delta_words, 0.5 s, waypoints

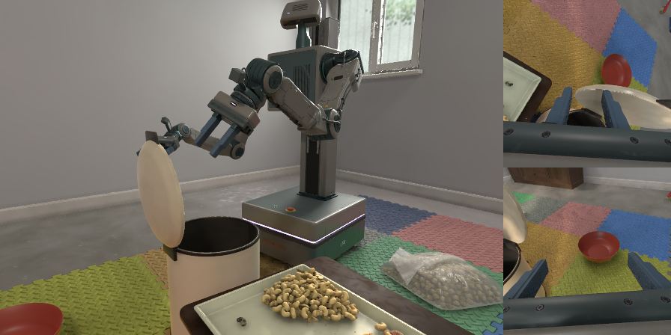R -408 170 1209, -40 38 -83, -91 -3 42, 110. L -98 76 667, -61 75 -26, -75 -43 51, 40. Camera 725, 0 18 98, 100 0 0

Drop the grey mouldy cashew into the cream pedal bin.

R right 0 L right 83 down 25 near 109 tipnear 18 cw 18 tipright 18
